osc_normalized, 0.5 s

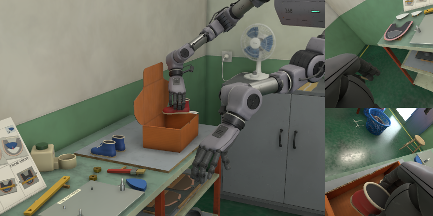R 281 -502 168, -8 -16 -98, 46 87 -18, 25, tips 15 27 124, 22 66 125, 5 67 125, -13 67 121, -31 62 110. L 688 214 197, 0 0 -100, -100 0 0, 96, tips 15 12 123, 26 -105 124, 5 -106 125, -16 -106 122, -40 -102 103. Base. Camera 1412 1066 686, -53 -81 -26, -83 55 -1

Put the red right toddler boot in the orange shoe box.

[0.000, -0.005, -0.369, 0.000, 0.000, 0.000, 0.80, 0.000, 0.000, 0.000, 0.000, 0.000, 0.000, 0.000, 0.000, 0.000, 0.000, 0.000, 0.000, 0.000, 0.000, 0.000, 0.000, 0.000, 0.000, 0.000, 0.000, 0.000, -1.00, 0.000, 0.000, 0.000, 0.000, 0.000, 0.000, 0.000, 0.000, 0.000, 0.000, 0.000, 0.000, 0.000, 0.000, 0.000, 0.000, 0.000, 0.000]
